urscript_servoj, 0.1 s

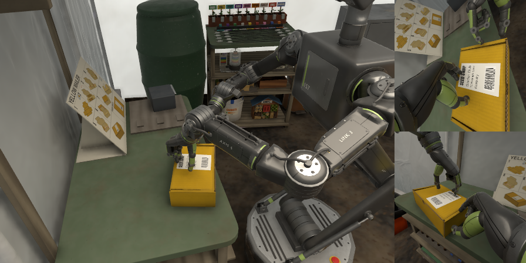R joints 22 47 -41 121 38 -37 51, 453 -79 854, 15 61 -78, 92 20 33, 25, tips 15 19 124, 15 74 125, 6 44 74, -10 40 66, -22 39 59. L joints 73 25 -72 82 73 -68 -16, 553 43 872, 8 17 -98, -40 91 13, 56, tips 15 -14 124, 23 -92 125, 6 -79 125, -10 -40 67, -22 -39 59. Torso joints 362. Base. Camera 639 729 1504, -15 -79 -59, -98 22 -3
servoj([0.3918, 0.8266, -0.7126, 2.1176, 0.6561, -0.6484, 0.8854]) # right
rq_move(189) # right
set_thumb([0.015, 0.019, 0.124]) # right
set_index([0.015, 0.074, 0.125]) # right
set_middle([0.006, 0.044, 0.074]) # right
set_ring([-0.010, 0.040, 0.066]) # right
set_little([-0.022, 0.039, 0.059]) # right
servoj([1.2796, 0.4314, -1.2560, 1.4338, 1.2828, -1.1855, -0.2752]) # left
rq_move(106) # left
set_thumb([0.015, -0.014, 0.124]) # left
set_index([0.023, -0.092, 0.125]) # left
set_middle([0.006, -0.079, 0.125]) # left
set_ring([-0.010, -0.040, 0.067]) # left
set_little([-0.022, -0.039, 0.059]) # left
set_torso([0.362])
set_base([0.000, 0.000, 0.0000])

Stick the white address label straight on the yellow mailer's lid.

servoj([0.3971, 0.8174, -0.7282, 2.0988, 0.6621, -0.6739, 0.8833]) # right
rq_move(194) # right
set_index([0.013, 0.070, 0.125]) # right
set_little([-0.021, 0.039, 0.059]) # right
servoj([1.2734, 0.4550, -1.2644, 1.4204, 1.2825, -1.2021, -0.3033]) # left
rq_move(129) # left
set_thumb([0.015, -0.015, 0.124]) # left
set_index([0.022, -0.074, 0.125]) # left
set_ring([-0.010, -0.040, 0.066]) # left
set_little([-0.021, -0.039, 0.059]) # left
set_base([0.000, 0.000, 0.0005])
